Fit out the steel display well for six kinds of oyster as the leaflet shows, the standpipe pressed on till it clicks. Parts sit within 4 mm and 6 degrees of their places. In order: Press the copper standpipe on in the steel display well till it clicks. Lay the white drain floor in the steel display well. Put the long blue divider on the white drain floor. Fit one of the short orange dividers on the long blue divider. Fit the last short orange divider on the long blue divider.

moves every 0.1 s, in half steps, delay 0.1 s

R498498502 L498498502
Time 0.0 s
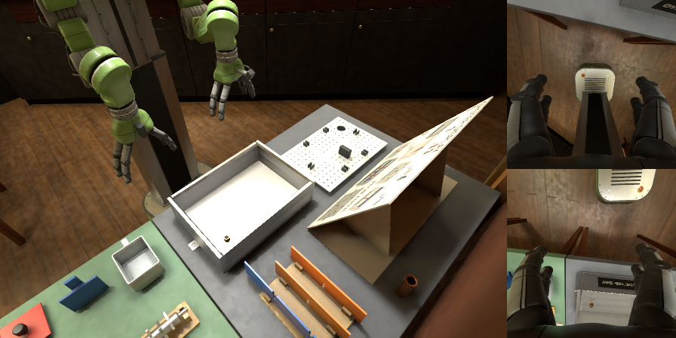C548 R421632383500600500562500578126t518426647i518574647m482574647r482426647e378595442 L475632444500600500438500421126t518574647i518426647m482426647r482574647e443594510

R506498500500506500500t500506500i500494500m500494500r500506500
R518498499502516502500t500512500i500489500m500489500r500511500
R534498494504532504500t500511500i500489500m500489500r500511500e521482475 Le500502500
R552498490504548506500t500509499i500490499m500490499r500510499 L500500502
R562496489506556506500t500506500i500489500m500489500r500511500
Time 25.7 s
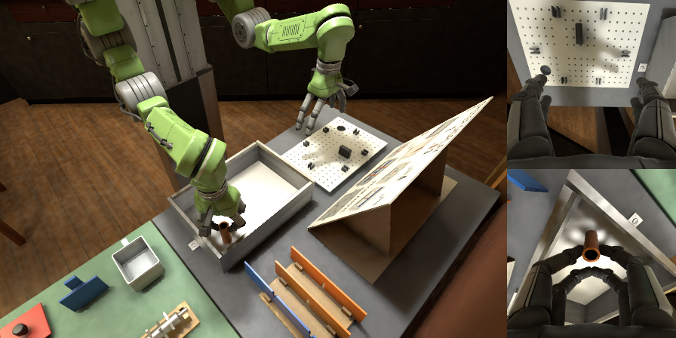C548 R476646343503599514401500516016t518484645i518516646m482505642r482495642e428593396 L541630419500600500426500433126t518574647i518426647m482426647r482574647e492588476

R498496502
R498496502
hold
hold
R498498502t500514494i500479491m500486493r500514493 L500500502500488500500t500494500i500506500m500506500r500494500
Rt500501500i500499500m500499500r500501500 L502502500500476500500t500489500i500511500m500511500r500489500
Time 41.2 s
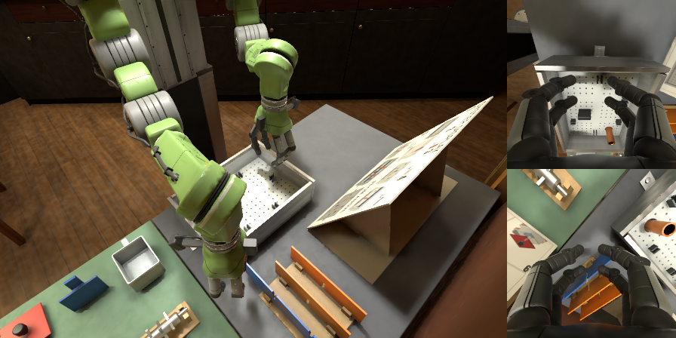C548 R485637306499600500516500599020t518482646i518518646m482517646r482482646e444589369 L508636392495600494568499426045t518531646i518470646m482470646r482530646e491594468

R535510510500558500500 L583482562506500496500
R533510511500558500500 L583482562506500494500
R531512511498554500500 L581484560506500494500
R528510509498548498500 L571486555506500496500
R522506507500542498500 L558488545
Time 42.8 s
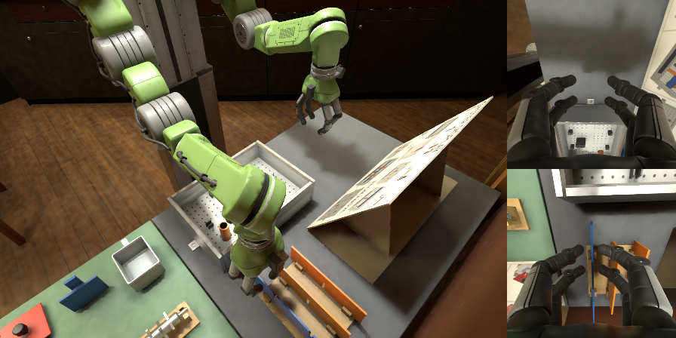C548 R496641309499600500574500568020t518482646i518518646m482517646r482482646e450590369 L536630413500600500568500426045t518531646i518470646m482470646r482530646e493587473

R502532502
R500536502
R500530502
R498520502
hold
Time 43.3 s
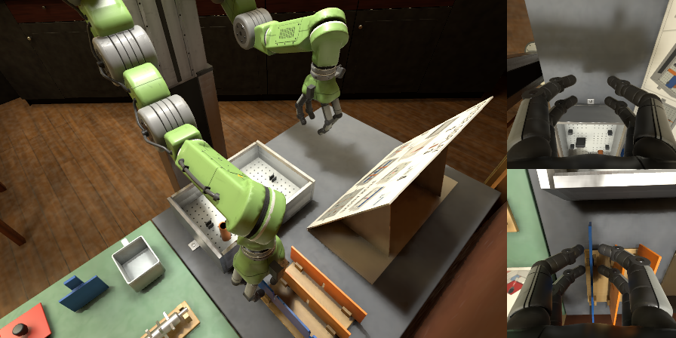C548 R497649308500600500574500568020t518482646i518518646m482517646r482482646e449592369 L536630413500600500568500426045t518531646i518470646m482470646r482530646e493587473

R498502502
hold
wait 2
Rt500505500i500496500m500495500r500504500
hold
Rt500505500i500496500m500495500r500504500
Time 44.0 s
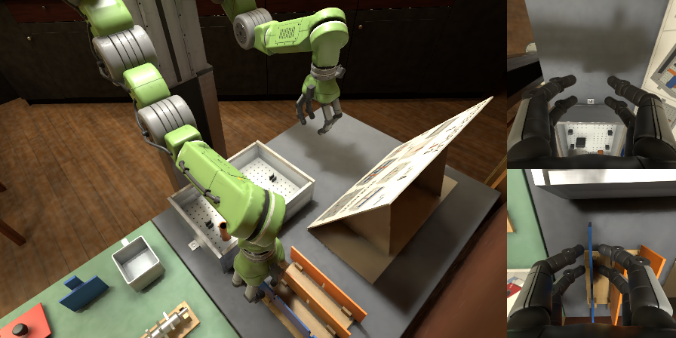C548 R497650309500600500574500568015t518485646i518516646m482515647r482484646e449592369 L536630413500600500568500426045t518531646i518470646m482470646r482530646e493587473

Rt500505500i500496500m500495500r500504500
Rt500504500i500496500m500495500r500504500
Rt500505500i500496500m500495500r500504500
Rt500505500i500496500m500495500r500504500
Rt500499500i500496500m500499500r500504500
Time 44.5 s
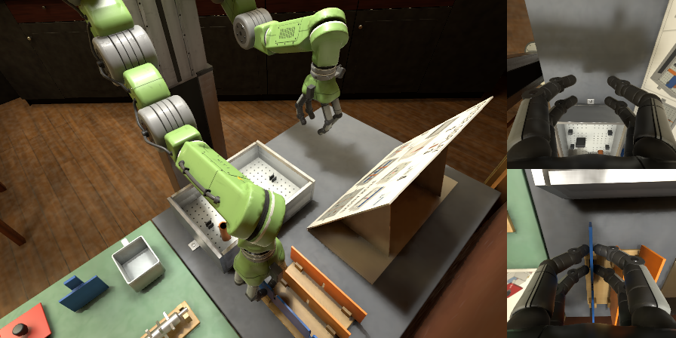C548 R497650309500600500574500568003t518491647i518510646m482509647r482489646e449592369 L536630413500600500568500426045t518531646i518470646m482470646r482530646e493587473

R498488502i500498500r500504500
R498470502t500502499m500497499r500501500
R498444504500498500500t500514494i500484492m500482491r500515492
R496416506500496500500t500523488i500470482m500468481r500529482
R485406521500488500500t500528482i500462472m500461471r500538472
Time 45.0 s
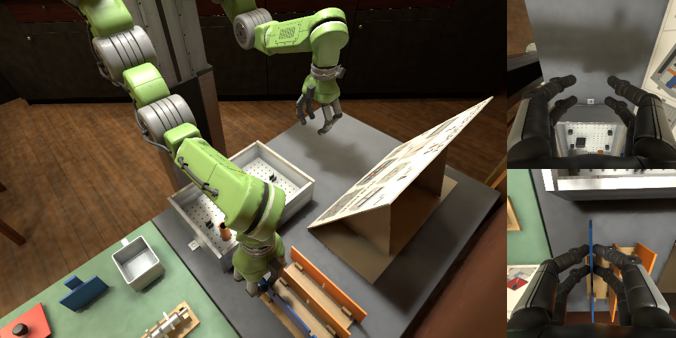C548 R497642309500600500573500568000t518493646i518508646m482507646r482492646e449590369 L536630413500600500568500426045t518531646i518470646m482470646r482530646e493587473

R466414544500472500500t500527483i500462473m500462472r500537473
R449440564500458502500m500463473r500537474
R438468579502450502500
R434490587502442502500
R432498587502438502500
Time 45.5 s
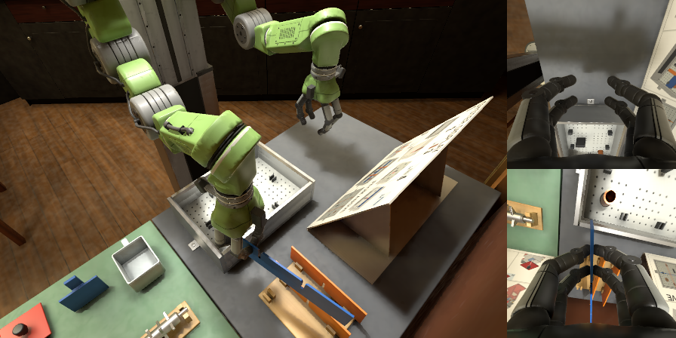C548 R485626323501600499547500588000t519494646i518507646m482506646r482493646e439591383 L536630413500600500568500426045t518531646i518470646m482470646r482530646e493587473

R438500581502436502500
R445500573502434502500
R457500562502434502500
R468500550502434502500
R478500539502432502500
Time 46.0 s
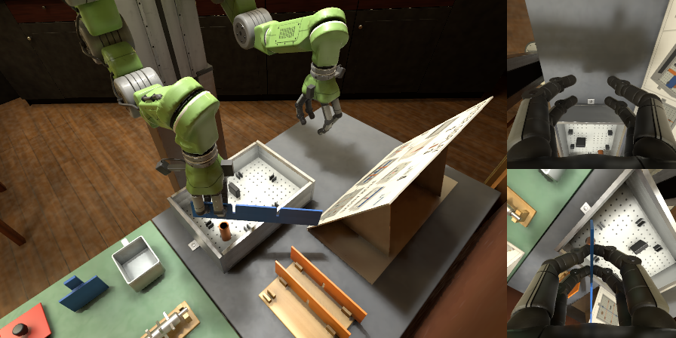C548 R471626342501600499489501599000t519494646i518507646m482506646r482493645e425590401 L536630413500600500568500426045t518531646i518470646m482470646r482530646e493587473

R485500531502432502500
R491500524500438502500
R493500520500446500500
R493506516502460500500e489484515 Le500502500
R494516510502478500500
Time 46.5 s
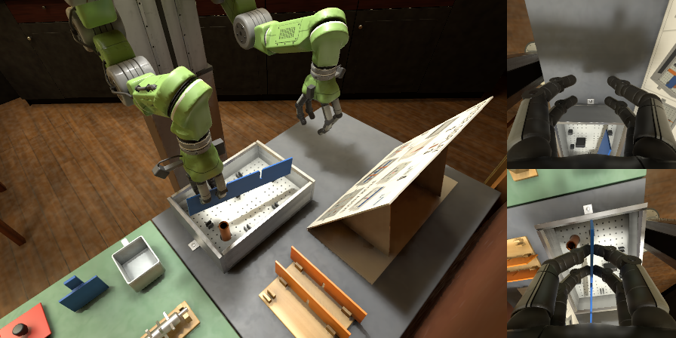C548 R468626349500600500438500578000t519494646i518507646m482506646r482493645e421586406 L536630413500600500568500426045t518531646i518470646m482470646r482530646e493588473

R498518506500492500500
hold
hold
R498498500500500498500
R498498502
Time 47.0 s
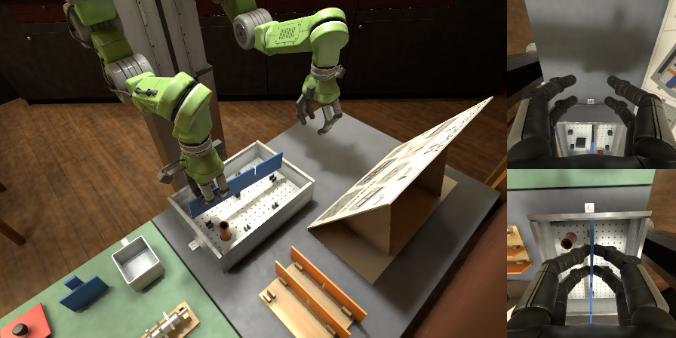C548 R468629350499600500433500574000t519494646i518507646m482506646r482493645e420587407 L536630413500600500568500426045t518531646i518470646m482470646r482530646e493588473

hold
hold
hold
R498498500504498498500
R498498498508498494500
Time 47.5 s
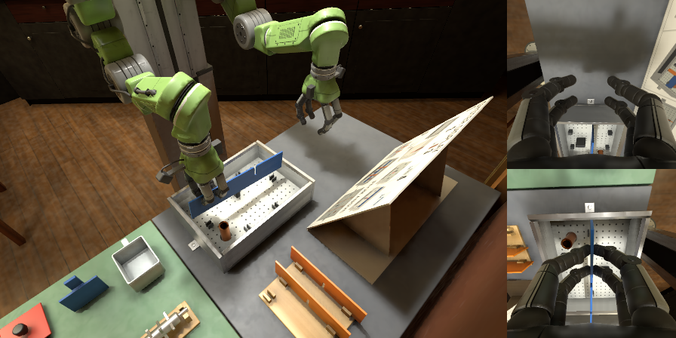C548 R468629350500600501432499573000t519494646i518507646m482506646r482493645e420587407 L536630413500600500568500426045t518531646i518470646m482470646r482530646e493588473

R498498498510496492500
R496498500510496492500
R498496500508498492500
R498496500506498494500r500536475
R498498500504498496500
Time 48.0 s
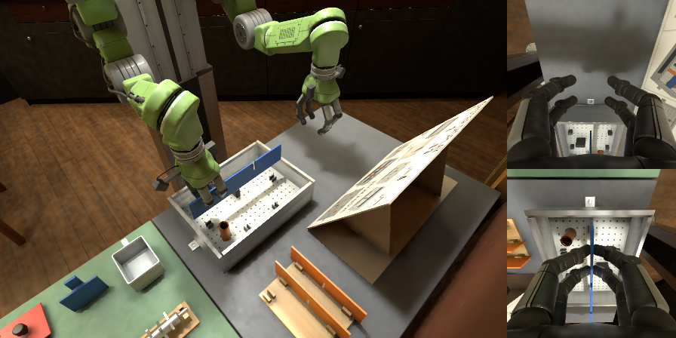C548 R468629349507599509430499572000t519494646i518507646m482506646r482493646e421586405 L536630413500600500568500426045t518531646i518470646m482470646r482530646e493588473

hold
hold
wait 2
R500514502 Le500492500
R500530500502500500500
R500540500
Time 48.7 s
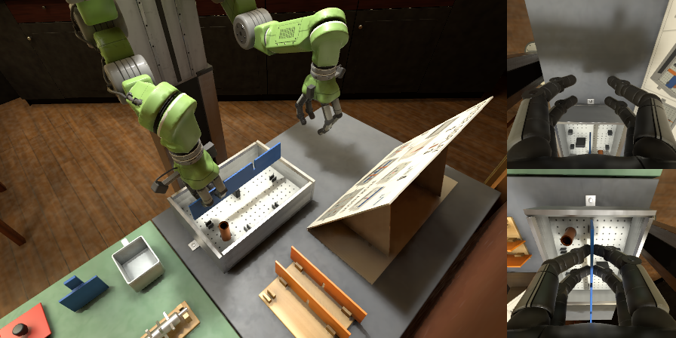C548 R468631349508599510430498571000t519494646i518507646m482506646r482493646e421588405 L536630413500600500568500426045t518531646i518470646m482470646r482530646e493587473

R500544500
R498540502
R498530502
R498524502
R498520502
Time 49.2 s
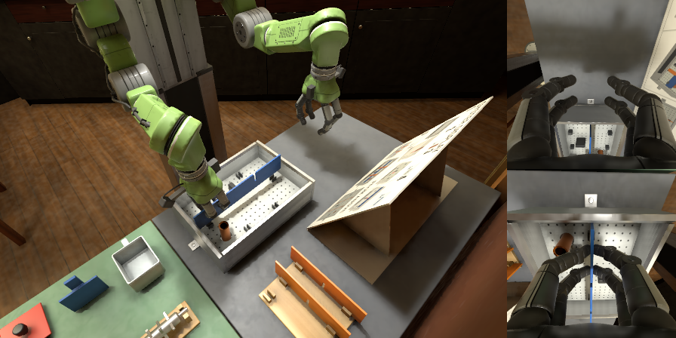C548 R468642349507599511430498571000t519494646i518507646m482506646r482493646e420593405 L536630413500600500568500426045t518531646i518470646m482470646r482530646e493587473

R500518502
R500514502
R498508502
R498504502
hold
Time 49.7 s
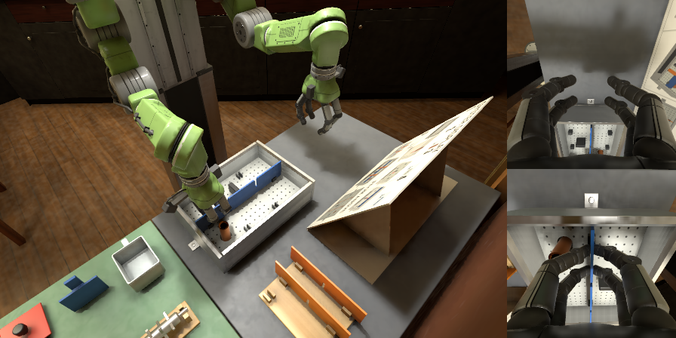C548 R468645349507599510430498571000t519494645i518507646m482506646r482493646e420594406 L536630413500600500568500426045t518531646i518470646m482470646r482530646e493587473

hold
Rt500514493i500479489m500479489r500520490
R498502502t500499500i500499500m500499500r500501500
Ri500501500m500501500r500499500
R496500502t500499500i500501500m500501500r500499500
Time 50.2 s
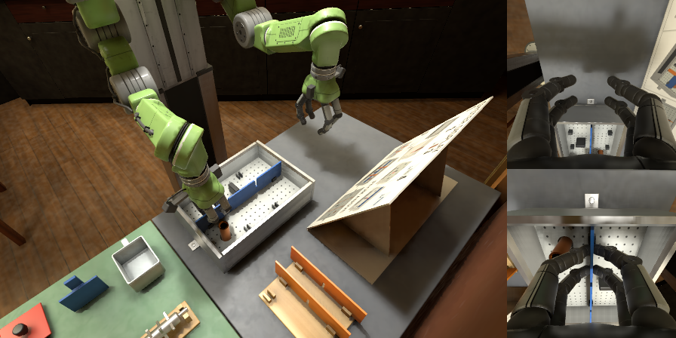C548 R468645349507599510430498571001t519492646i518509646m482508647r482491646e420594406 L536630413500600500568500426045t518531646i518470646m482470646r482530646e493587473

R496498502t500499499i500501499m500501499r500499499
R498492502t500498499i500502499m500502499r500498499
R500476502t500491500i500508500m500510499r500491500
R502456500500502500500t500491501m500509500
R512434491498514500500r500494501
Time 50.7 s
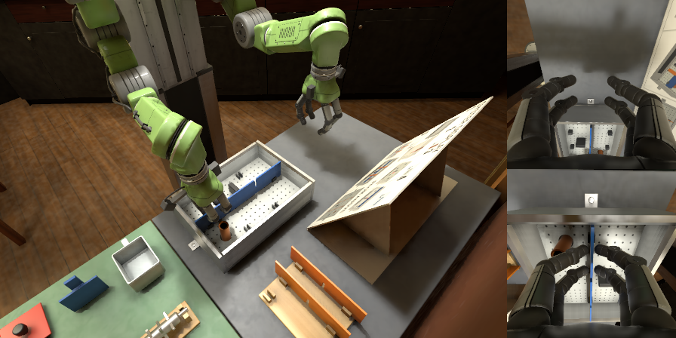C548 R468640349508599510430498572016t519484646i518516646m482516646r482484646e421592405 L536630413500600500568500426045t518531646i518470646m482470646r482530646e493587473

R525424479498528502500
R542448464498546502500
R556484453498558504500
R562508447498564504500
R562516447496566504500
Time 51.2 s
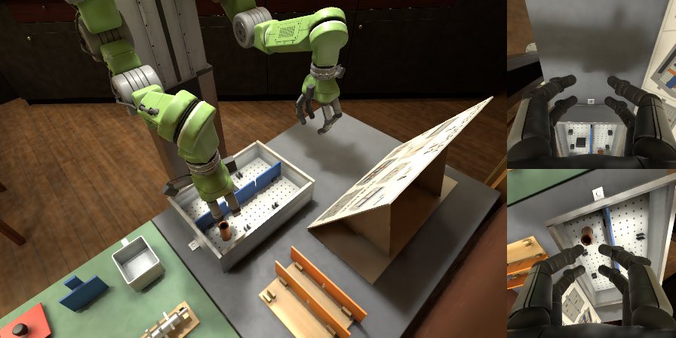C548 R480631339508600505467498594020t519482646i518518646m482518646r482482647e430590394 L536630413500600500568500426045t518531646i518470646m482470646r482530646e493587473

R562520447496568504500
R562520449496568504500
R562518449498566504500
R562518449498566504500
R562520447498566504500
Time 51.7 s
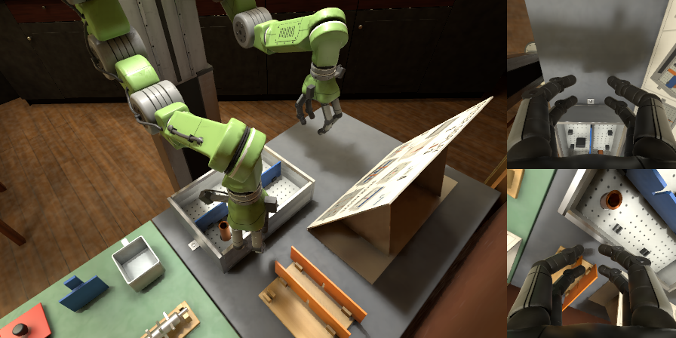C548 R497636324503600500528499596020t519482646i518518646m482518646r482482647e445591380 L536630413500600500568500426045t518531646i518470646m482470646r482530646e493587474

R560522447498566504500
R554518451500558502500
R546514460500550500500
R533510472498536500500
R517506485498522500500
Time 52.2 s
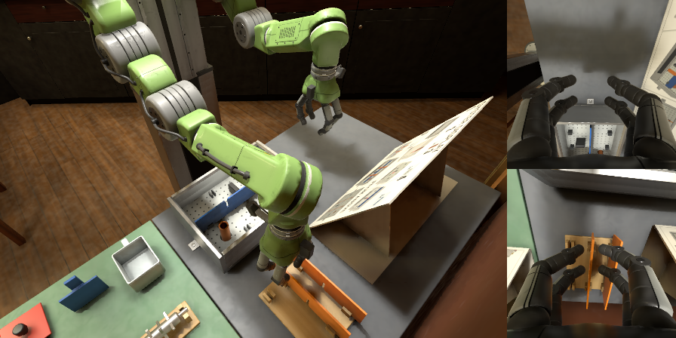C548 R511641312499600500570500571020t519482646i518518646m482518646r482482647e458582368 L537630413500600500568500426045t518531646i518470646m482470646r482530646e493587474

R506502494498512498500
hold
hold
hold
hold
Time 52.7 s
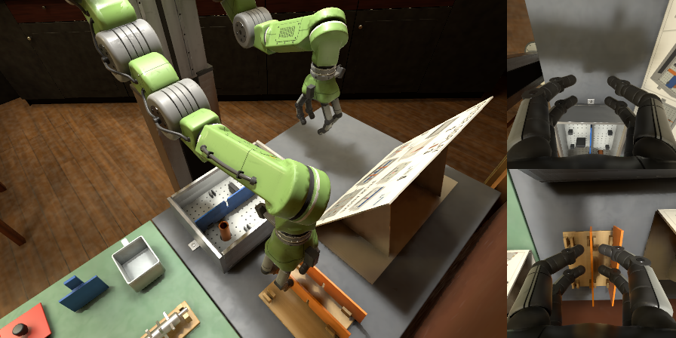C548 R512641311500600500574500568020t519482646i518518646m482518646r482482647e458582367 L536630413500600500568500426045t518531646i518470646m482470646r482530646e493587474

R500512502
R498526502
R498536502
R498540502
R498534502
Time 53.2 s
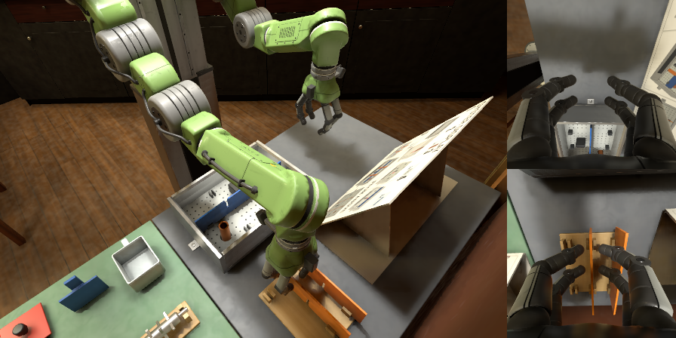C548 R512649311500600500574500568020t519482646i518518646m482518646r482482647e459583367 L536630413500600500568500426045t518531646i518470646m482470646r482530646e493587474

R498520502500500500500
R498508502
hold
hold
hold
hold
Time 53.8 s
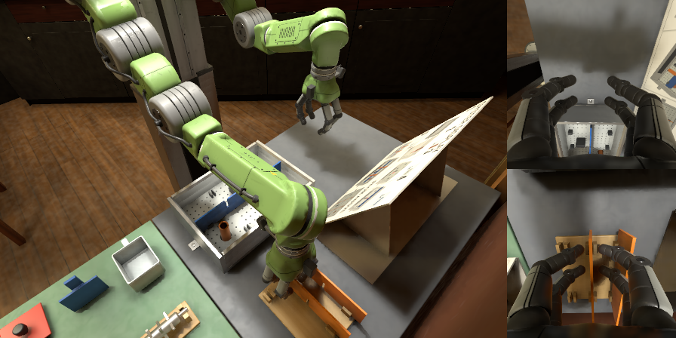C548 R512652311500600500574500568020t519482646i518518646m482518646r482482647e459583367 L536630413500600500568500426045t518531646i518470646m482470646r482530646e493587474

hold
Rt500504500i500496500m500496500r500505500
hold
Rt500504500i500496500m500496500r500505500
Rt500504500i500496500m500496500r500505500
Rt500504500i500496500m500496500r500505500
Rt500504500i500496500m500496500r500505500
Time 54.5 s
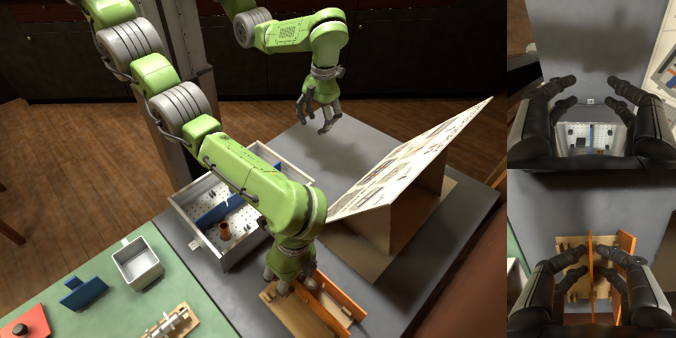C548 R512652311500600500574500568009t519488646i518513646m482513646r482488647e459583367 L536630413500600500568500426045t518531646i518470646m482470646r482530646e493587474

Rt500504500i500496500m500496500r500505500
Rt500504500i500496500m500496500r500505499
Rt500504500i500495500m500496500r500501499
Rt500504498i500492497m500492497r500509496
Rt500515491i500477487m500477487r500524486
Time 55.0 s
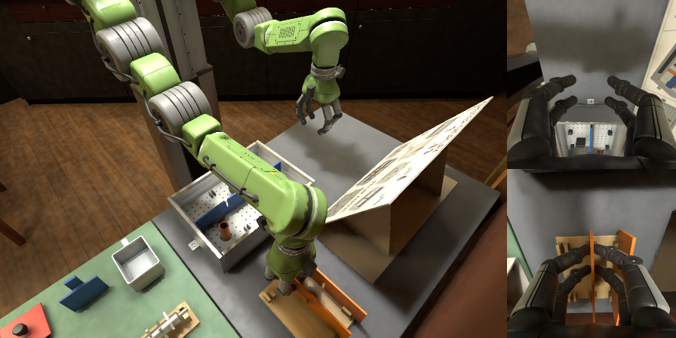C548 R512652311500600500574500568001t519492647i518509647m482509647r482492647e459583367 L536630413500600500568500426045t518531646i518470646m482470646r482530646e493587474

Rt500524484i500465476m500466476r500536475
R498490502t500526484i500464474m500463474r500538473
R498474502t500525484
R496450504m500464475
R494424508
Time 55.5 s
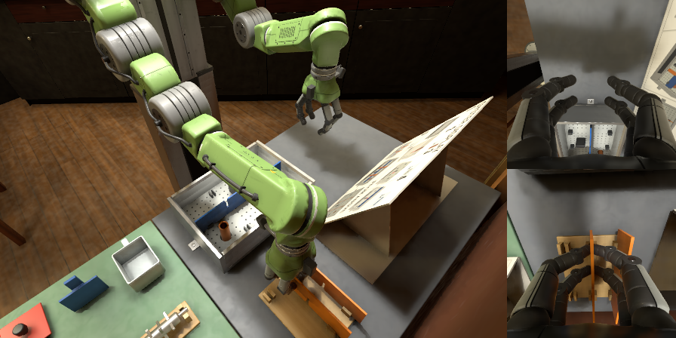C548 R512648311500600500574500568000t519494645i518507646m482507646r482494645e458583368 L536630413500600500568500426045t518531646i518470646m482470646r482530646e493587474

R481416523
R466424544
R451444562
R441468573
R436486577
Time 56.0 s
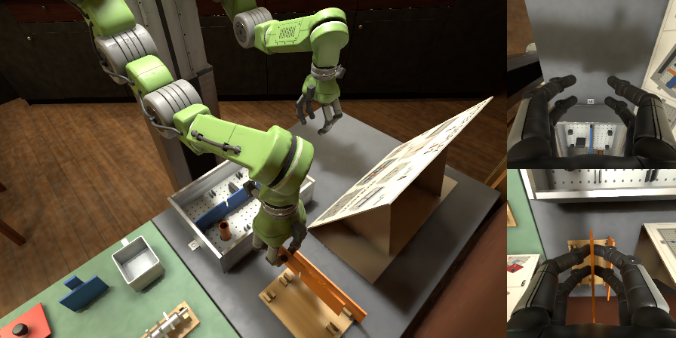C548 R504630321501600499574500568000t519494645i518507646m482508646r482494645e450588378 L536630413500600500568500426045t518531646i518470646m482470646r482530646e493587474

R436494581
R436496581
R436498581
R436496579
R434496579
